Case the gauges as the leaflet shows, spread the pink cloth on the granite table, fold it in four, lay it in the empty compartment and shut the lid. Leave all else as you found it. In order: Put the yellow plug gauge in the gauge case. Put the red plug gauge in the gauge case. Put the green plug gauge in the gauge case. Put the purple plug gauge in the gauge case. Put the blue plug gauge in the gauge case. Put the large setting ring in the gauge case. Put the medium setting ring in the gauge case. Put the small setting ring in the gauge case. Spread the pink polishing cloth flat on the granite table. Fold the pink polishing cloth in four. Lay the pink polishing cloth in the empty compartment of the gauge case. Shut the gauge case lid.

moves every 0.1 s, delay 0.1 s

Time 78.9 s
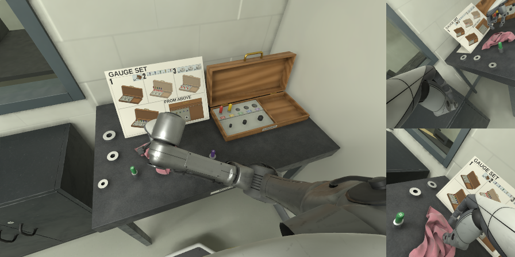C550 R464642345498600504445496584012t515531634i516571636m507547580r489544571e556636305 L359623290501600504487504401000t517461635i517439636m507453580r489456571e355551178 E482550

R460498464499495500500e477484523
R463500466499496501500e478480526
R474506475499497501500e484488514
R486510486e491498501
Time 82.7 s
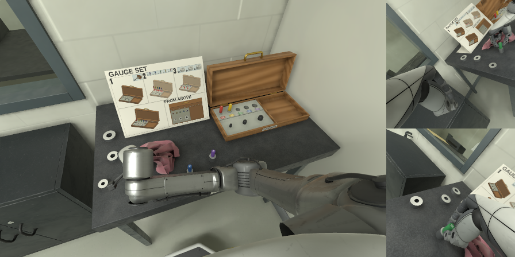C550 R444656328498600503439496579003t516536634i517562635m507548575r489544566e546633308 L359623290501600504487504401000t517461635i517439636m507453580r489456571e355551178 E482550

Rt501516495m500500497r500501497
R502497499t501516495m500500497r500501497
R502488500t501516495m500500497r500501497
R505478502t501516495m500500497
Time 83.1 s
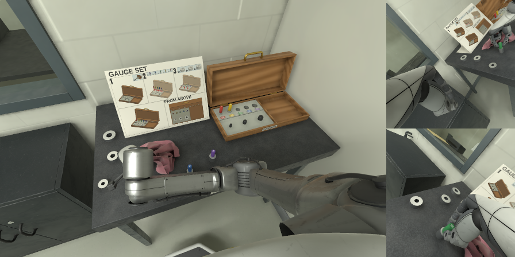C550 R444655328498600503439496579003t516536634i517562635m507548572r489545563e546633308 L359623290501600504487504401000t517461635i517439636m507453580r489456571e355551178 E482550

R517472508t501516495m500500497r500501499e508492513
R531471516t501516495m500501498r500501499e521490516
R540474521499501500500t501516495e529491514
R543480524t501516495e534492511
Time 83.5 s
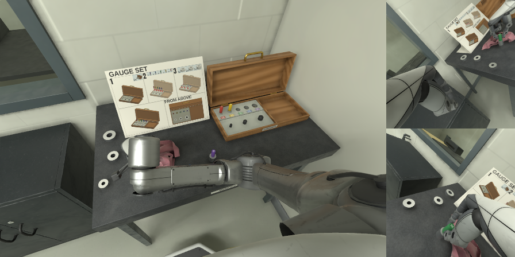C550 R452645332497600503439496579004t516536634i517562635m507548568r489546561e551630313 L359623290501600504487504401000t517461635i517439636m507453580r489456571e355551178 E482550

R544487527500502500500t501516495e536492509
R543492529500504500500t501516495e537492506
R543496530500505499500t501516495e537491504
R543497531500504499500t501516495
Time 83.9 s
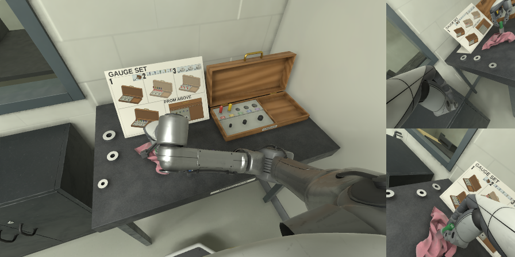C550 R470639343497600502442496581004t516536634i517562635m507549568r489546560e567627316 L359623290501600504487504401000t517461635i517439636m507453580r489456571e355551178 E482550

R543498531500504500500t501516495
R544498531500505500500t501516495
R543498531501505500500t501516495
R543498531501505500500t501516495
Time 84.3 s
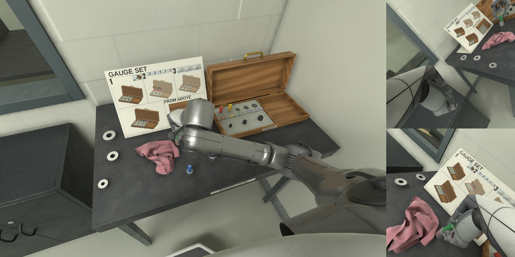C551 R488638357497600502447497585004t516536634i517562635m507549568r489546560e583622316 L359623290501600504487504401000t517461635i517439636m507453580r489456571e355551178 E482550

R543497530501505500500t501516495
R543498530500504499500t501516495e531483498
R543498531500504500500t501516495e530482499
R543498531501505500500t501516495
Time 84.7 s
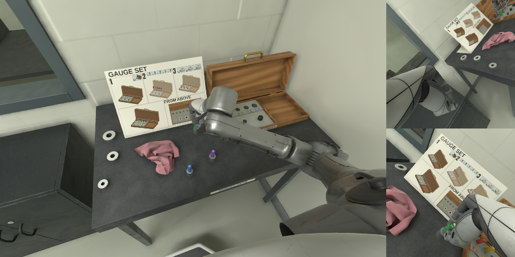C550 R507638371498600503453497588004t516536634i517562635m507549568r489546560e597616314 L358623290501600504487504401000t517461635i517439636m507453580r489456571e355551178 E482550

R543498530501505500500t501516495
R543497530500505500500t500516495
R543497530500504500500t500516495i503483494
R543498531501504500500t500516495
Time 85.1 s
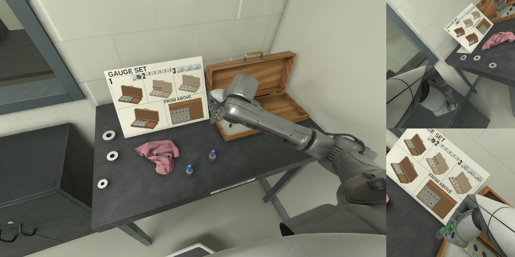C551 R525637385498600503460497592004t516536634i517562635m507549568r489546560e608609312 L358622290501600504487504401000t517461635i517439636m507453580r489456571e354551178 E482550

R543498531501505500500t500516495
R542498530501505500500t501516495
R542498531501504500500t501516495
R540500531500504500500t501516495
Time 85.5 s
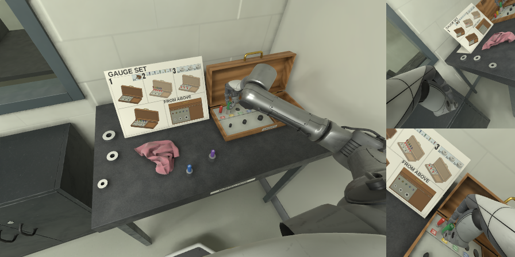C551 R544637399498600503466496594004t516535634i517562636m507549568r489546560e615603311 L358622290501600504487504401000t517461635i517439636m507453580r489456571e354551178 E482550

R532508533500503500500t501516495
R523517532501502500500t501516495
R512521521t501516495
R504519508t501516495
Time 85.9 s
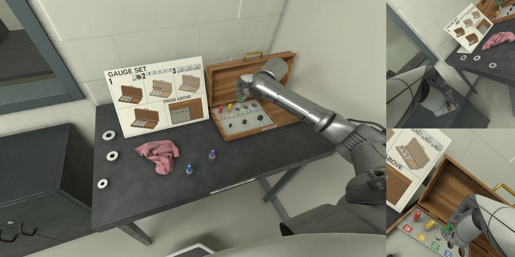C551 R558641413498600503470497595004t516535634i517562636m507549568r489546560e615600314 L358622290501600504487504401000t517461635i517439636m507453580r489456571e354551178 E482550

R500511500t501516495
R500503498t501516495
Rt501516495
Rt501516495
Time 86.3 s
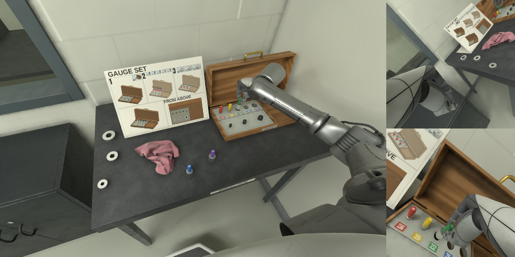C551 R559646416498600503470496595004t516535634i517562636m507549568r489546560e613602314 L358622289501600504487504401000t517461635i517439636m507453580r489456571e354551177 E482550

Rt501516495
Rt500516495
R500500499t500516495
R499503498501500499500t500516495
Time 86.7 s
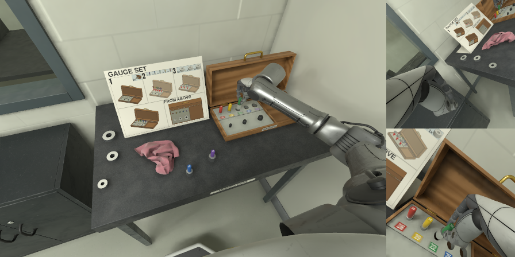C551 R559647416498600504470496595004t516535634i517562636m507549568r489546560e613602313 L358622290501600504487504401000t517461635i517439636m507453580r489456571e354551177 E482550

R499505498t500516495
R500505499t500516495
R501506500t500516495
R501508499t500516495
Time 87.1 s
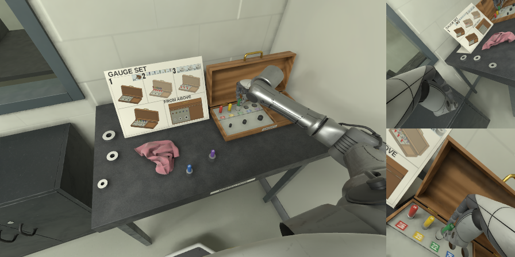C551 R559649416499600504470496595004t516535634i517562636m507549568r489546560e612604313 L358622290501600504487504401000t517461635i517439636m507453580r489456571e354551177 E482550

R500509499t500516495
R500508499t500516495
R501506499t500516495
Rt500516495
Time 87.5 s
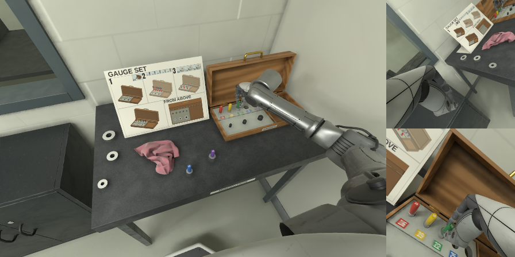C551 R559653416499600504470496595004t516535634i517562636m507549568r489546560e611606313 L358622290501600504487504401000t517461635i517439636m507453580r489456571e354551177 E482550

Rt500516495
R500499498t500516495
Rt500516495
Rt500508498i501491497
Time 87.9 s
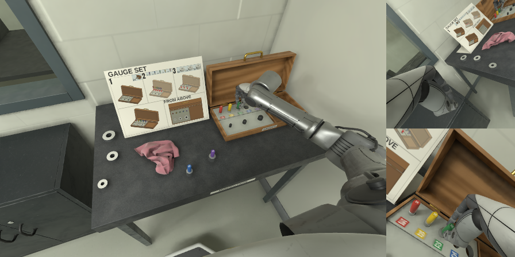C551 R559654415499600504470496595004t516535634i517562636m507549568r489546560e611606312 L358622290501600504487504401000t517461635i517439636m507453580r489456571e354551177 E482550

Rt500499500i500499500
Ri500501500
hold
Rt500500499i500501500
Rt500499500i500501500
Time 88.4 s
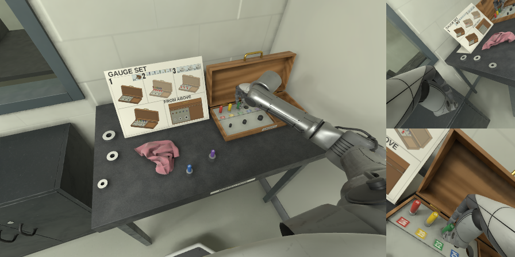C551 R559654415499600504470496595007t516533634i517564636m507549568r489546560e611606312 L358622290501600504487504401000t517461635i517439636m507453580r489456571e354551178 E482550

Rt500497500i500503500
Ri500503499
Ri500503500m500499502r500499502
Rt500500501i499503500m500501504r500499505
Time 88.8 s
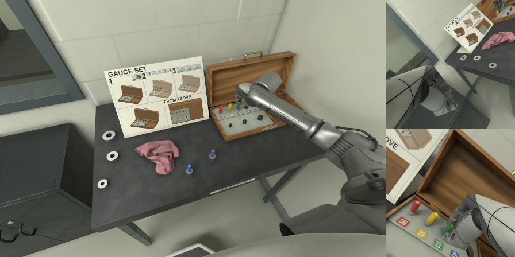C551 R559654415499600504470496595011t515531634i517566635m507549568r489546560e611606312 L358622290501600504487504401000t517461635i517439636m507453580r489456571e354551178 E482550

R501494499t500501500m500500505r500497507
R501483499m500497506r500498507
R498476494500496500500t500499500i500502500m500498507r500499506
R493474485500490500500t500499500e514482500
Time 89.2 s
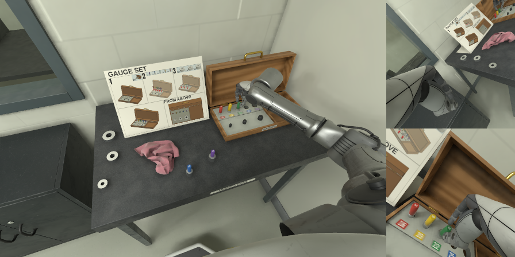C551 R559649415499600504469495595010t515532634i517569636m507547574r489543568e612605313 L358622290501600504487504401000t517461635i517439636m507453580r489456571e354551177 E482550

R489480477500486500500m500501504r500500502e516483497
R487490473500483500500r500500501
R485497471499482501500m500500502
R485499471499481501500i499500500
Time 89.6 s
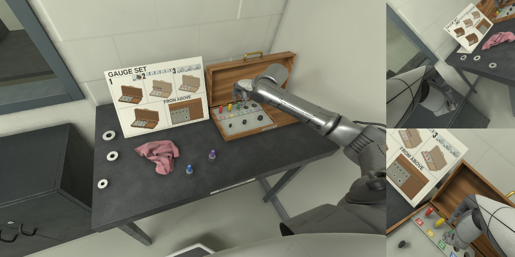C550 R553643406499600505449495586012t515531634i517571636m507547579r489543571e619599311 L358622290501600504487504401000t517461635i517439636m507453580r489456571e354551178 E482550

R485500471499481500500
R485499471499481500500
R485499470499481501500
R485499470499482501500
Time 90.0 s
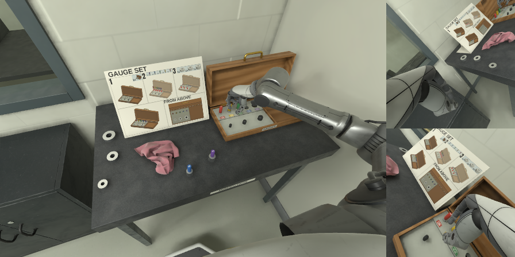C551 R546642393498600504427496568012t515531634i516571636m507547580r489544571e624594308 L358623290501600504487504401000t517461635i517439636m507453580r489456571e354551178 E482550

R485499470499482500500
R485499471499481500500
R485499471499481501500
R485499471499481501500
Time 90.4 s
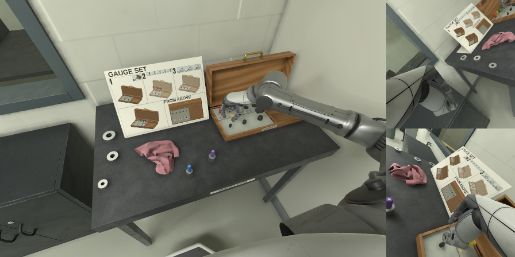C550 R539642381497600503411496546012t515531634i516571636m507547580r489544571e626590308 L358623290501600504487504401000t517461635i517439636m507453580r489456571e354551178 E482550

R485499471499481500500
R485499471499481500500
R485499471499482500500
R485499470499482500500
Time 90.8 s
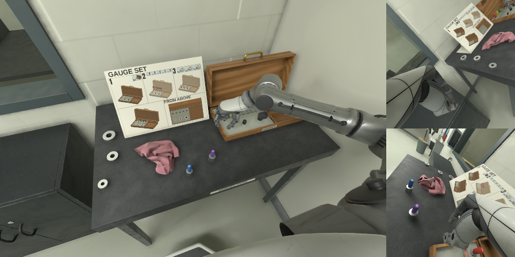C551 R532642368497600502402496519012t515531634i516571636m507547580r489544571e627588309 L358623290501600504487504401000t517461635i517439636m507453580r489456571e354551178 E482550

R485498470499481501500
R485498471499481501500
R485499471499481500500
R485500471499481500500
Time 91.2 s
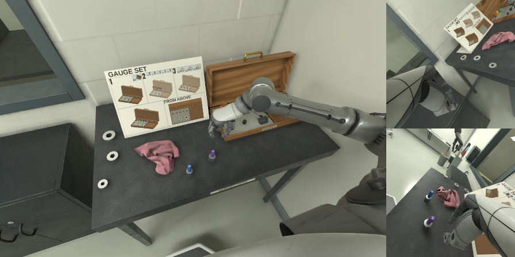C550 R526642355496600500400496491012t515531634i516571636m507547580r489544571e625588311 L358623290501600504487504401000t517461635i517439636m507453580r489456571e354551178 E482550

R486503475500484500500
R491509482500489500500
R495509489499494500500
R499505495
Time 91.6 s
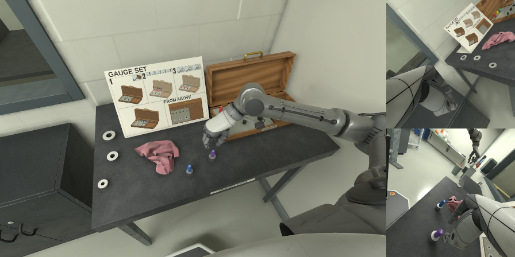C550 R521644346497600499404497471012t515531634i516571636m507547580r489544571e622590314 L358623290501600504487504401000t517461635i517439636m507453580r489456571e354551178 E482550

R501501499500499500500
R501499499
hold
R501503499
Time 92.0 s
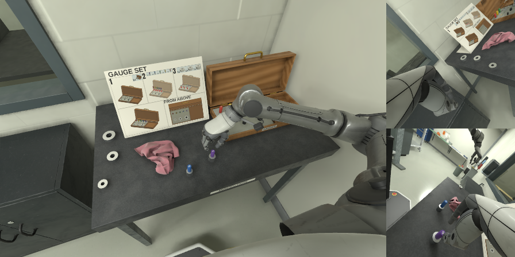C551 R520645346497600499405497469012t515531634i516571636m507547580r489544571e621591314 L358623290501600504487504401000t517461635i517439636m507453580r489456571e354551178 E482550

R502510500
R502515500
R501518500
R501518499
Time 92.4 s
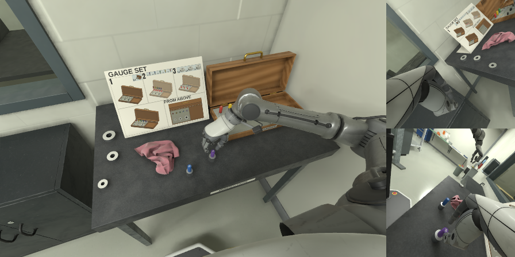C550 R520650346497600499405497469012t515531634i516571636m507547580r489544571e620593314 L358623290501600504487504401000t517461635i517439636m507453580r489456571e354551178 E482550

R502515499
R501510499
hold
R501500499
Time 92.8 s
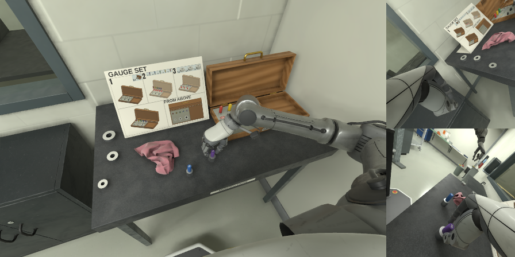C551 R520656346497600499405497469012t515531634i516571636m507547580r489544571e619596312 L358623290501600504487504401000t517461635i517439636m507453580r489456571e354551178 E482550

hold
Rt501503500i501495499
Rt501504500i501493499
Ri501494500
Rt500504500i500496500
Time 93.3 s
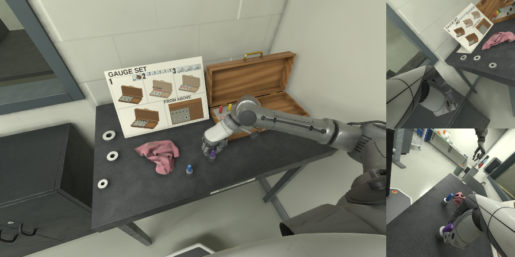C550 R521656346497600499405497469008t516533634i517567635m507547580r489544571e619596312 L358623290501600504487504401000t517461635i517439636m507453580r489456571e354551178 E482550

Rt500499500i500496500
Ri501495500
Rt500504499i500496499
Rt501512497i501492497m500500497r500500498
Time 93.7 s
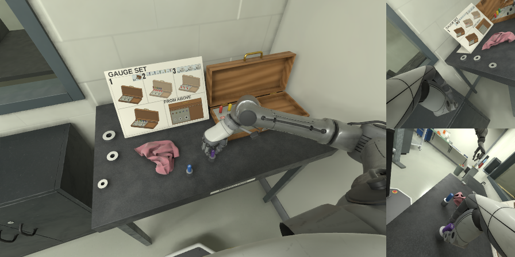C550 R521656346497600499405497469006t516533634i517563636m507547580r489544571e619596312 L358623290501600504487504401000t517461635i517439636m507453580r489456571e354551178 E482550

Rt502519494i502486494r500500497
Rt502518494m500500496r500500497
Rt502517495i503485494m500500497r500500497
Rt502517495i503484494m500500497r500500497
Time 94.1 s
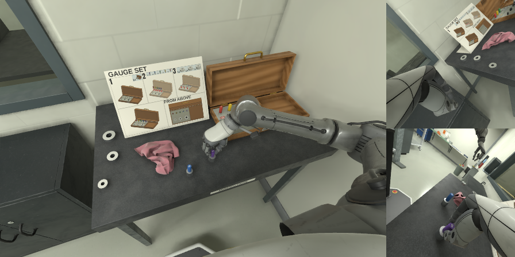C551 R521656346497600499405497469003t516536634i517562635m507547577r489544568e619596312 L358623290501600504487504401000t517461635i517439636m507453580r489456571e354551178 E482550

Rt502517495m500500497r500500497
Rt501517495m500500497r500501497
Rt501517495m500500497r500501497
R501493499t501517495m500500497r500501497
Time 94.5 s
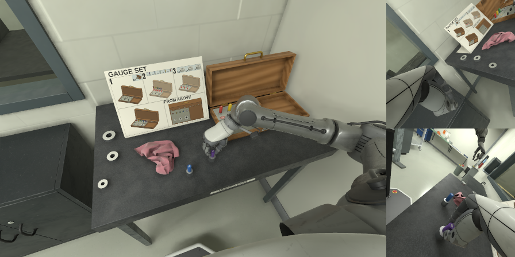C551 R521656346497600499405497469003t516536634i518562635m507547573r489544565e619596312 L358623290501600504487504401000t517461635i517439636m507453580r489456571e354551178 E482550

R501482499t501517495m500500497r500501497
R502469502500502501500t501516495m500500497
R506458506499504500500t501516494m500501497r500501499
R514463512499508500500t501517494r500501499
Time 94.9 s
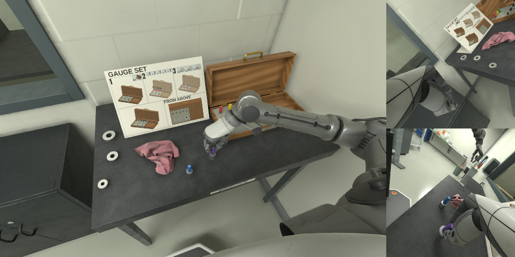C551 R521649346496600499404496471003t516536634i518562635m507547570r489545561e621592313 L358623290501600504487504401000t517461635i517439636m507453580r489456571e354551178 E482550

R522480521500514500500t501517494
R528493527500518500500t501516495
R530497530500519500500t502516495
R529498530500519500500t502516495
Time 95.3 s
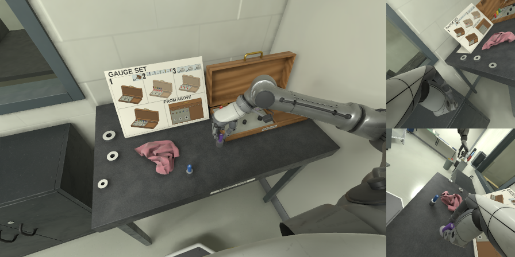C550 R529639355497600499401496490003t516536634i518562635m507548568r489546560e627584311 L358623290501600504487504401000t517461635i517439636m507453580r489456571e354551178 E482550

R529498529501519500500t502516495
R529498529501519500500t502516495
R529498529501519500500t502516495
R529498529501519500500t502516495
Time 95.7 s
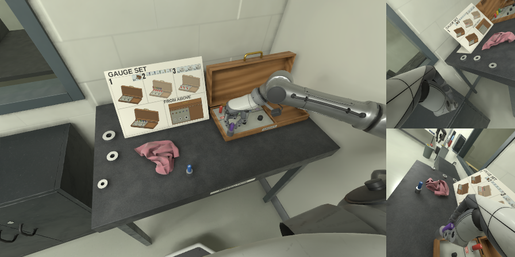C551 R542638368496600500402496519003t516536634i518562635m507548568r489546560e632580306 L358623290501600504487504401000t517461635i517439636m507453580r489456571e354551178 E482550

R528498528500519500500t502516495
R528498529500520499500t502516495
R529498529501520499500t502516495
R529498529501519500500t502516495
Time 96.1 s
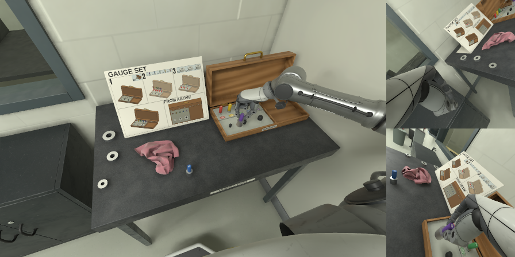C551 R554638381496600500411497546003t516536634i518562635m507548568r489546560e634578304 L358622290501600504487504401000t517461635i517439636m507453580r489456571e354551178 E482550

R529498529501519500500t502517495
R529498529501520499500t502517495
R528498529501519499500t502517495
R528498529501519499500
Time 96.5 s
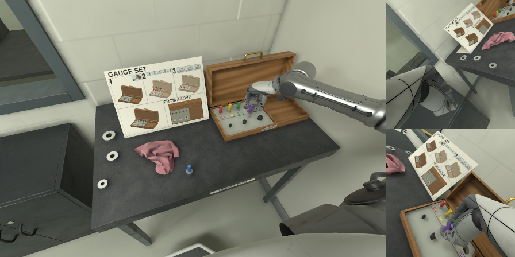C551 R567637394497600501429497570003t516536634i518562635m507548568r489546560e634579303 L358622290501600504487504401000t517461635i517439636m507453580r489456571e354551178 E482550

R528498529501519499500
R528498529501520499500
R527498529501520499500
R518503532501517499500
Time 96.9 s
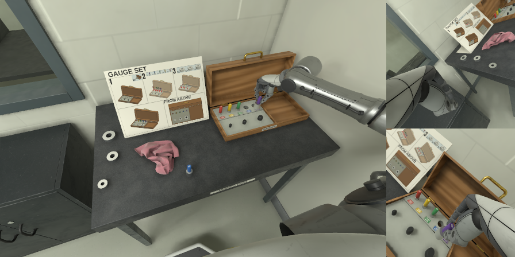C551 R580637408498600502452497588003t516536634i518562635m507548568r489546560e632581305 L358622290501600504487504401000t517461635i517439636m507453580r489456571e354551178 E482550

R503512535501511499500
R494520529501507499500
R493522516
R496517504
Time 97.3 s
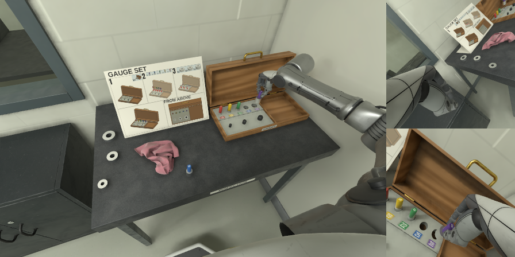C551 R583642422498600502469497595003t516536634i518562635m507548568r489546560e623588313 L358622290500600504487504401000t517461635i517439636m507453580r489456571e354551177 E482550

R498507499
hold
hold
hold
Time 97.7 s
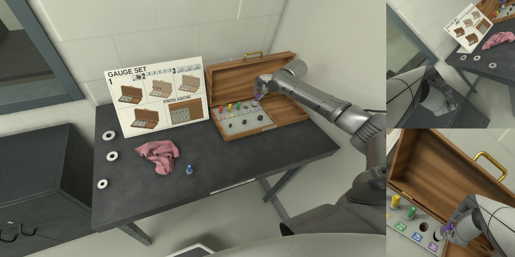C551 R582647423499600503470496595003t516536634i518562635m507548568r489546560e620591314 L358622289501600504487504401000t517461635i517439636m507453580r489456571e354551177 E482550

hold
hold
hold
R500498499
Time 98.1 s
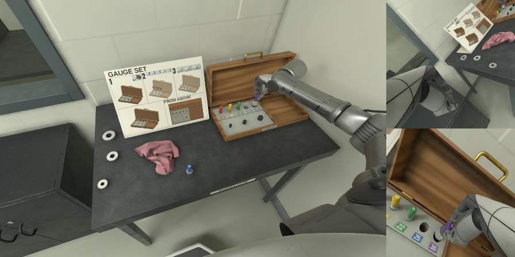C551 R582647423499600503470496595003t516536634i518562635m507548568r489546560e620591314 L358622290501600504487504401000t517461635i517439636m507453580r489456571e354551177 E482550

hold
hold
hold
R501501498499500500500
R501504498
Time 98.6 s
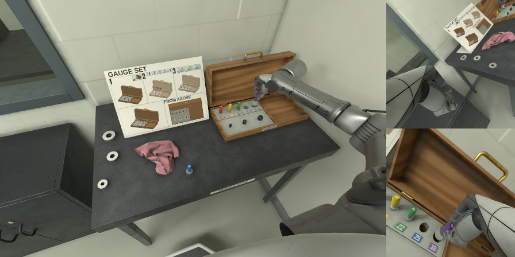C551 R582647423499600503470497595003t516536634i518562635m507548568r489546560e620591314 L358622290501600504487504401000t517461635i517439636m507453580r489456571e354551177 E482550

R501505498
R501505499
R500506499
R500508499
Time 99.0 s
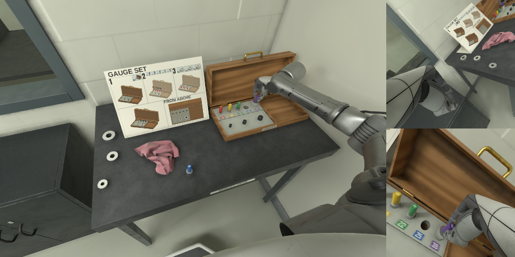C551 R582650423499600502470497595003t516536634i518562635m507548568r489546560e619592314 L358622290501600504487504401000t517461635i517439636m507453580r489456571e354551177 E482550

R500509499
R500508499
R500504499500500500500
hold
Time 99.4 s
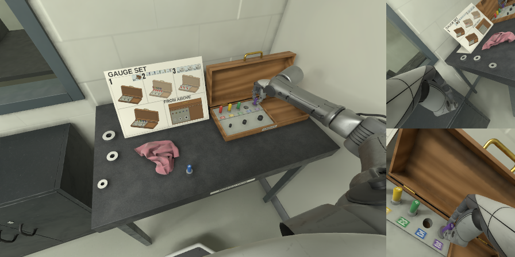C551 R582654423499600502470497595003t516536634i518562635m507548568r489546560e618594314 L358622290501600504487504401000t517461635i517439636m507453580r489456571e354551177 E482550

R501499498
hold
Rt502513496i501488496
Rt501504499i501496499
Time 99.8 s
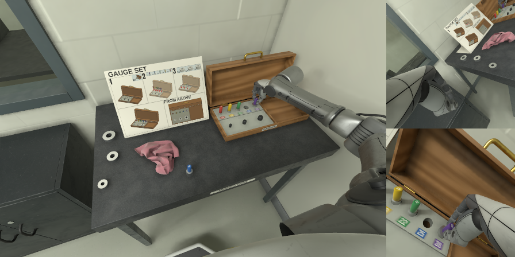C551 R582654423499600502470497595003t516536634i518562635m507548568r489546560e618594314 L358623290501600504487504401000t517461635i517439636m507453580r489456571e354551177 E482550

Rt500499500i501500500
R500500499i501500500
Rt500499500i500500499
Rt500499500i499501500
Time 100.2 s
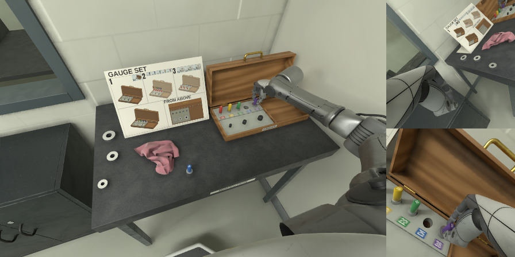C551 R582654423499600502470498595006t516535634i518564636m507548568r489546560e618595314 L358622290501600504487504401000t517461635i517439636m507453580r489456571e354551178 E482550

Rt499497500i499503500
Rt499496500i499504500
Rt500498500m500500501r500499501
Rm500499505r500498505
R501497499t500501500r500497507
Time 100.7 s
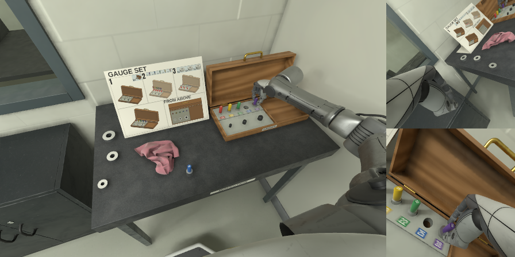C551 R582654423499600502470498595011t515531634i517568635m507548568r489546560e618595314 L358622290501600504487504401000t517461635i517439636m507453580r489456571e354551177 E482550

R501488499m499499508r500498507
R499479497t500499500i499502500m499500505r500499506
R489475487m500501504r500500504
R479476475m500500502
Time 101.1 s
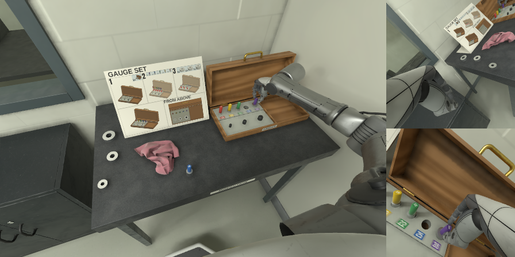C551 R582650423499600502470497595010t515532634i517570636m507547576r489543568e620592314 L358622290501600504487504401000t517461635i517439636m507453580r489456571e354551177 E482550

R472484467m500500502
R467494462m500500502r500500501
R465499460m500500502
R465500460m500500502
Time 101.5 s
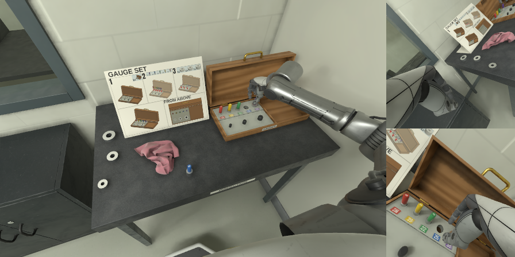C550 R570643410499600503470497595013t515531634i516571636m507547578r489543571e624593308 L358622290501600504487504401000t517461635i517439636m507453580r489456571e354551178 E482550

R464500460
R464500460
R465500460
R465500460
